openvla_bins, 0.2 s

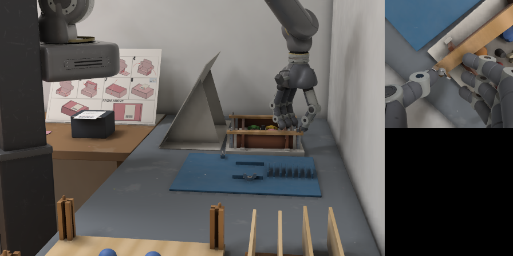R 307 -18 1625, 1 97 24, -67 -17 73, 35, tips 0 -29 175, 30 29 178, 0 30 178, -30 29 178. Base. Camera 453, -1 -97 -23

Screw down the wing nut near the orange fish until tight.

126 127 122 128 124 128 64 128 128 128 128 128 128 128 128 128 128 128 128 128 128 128
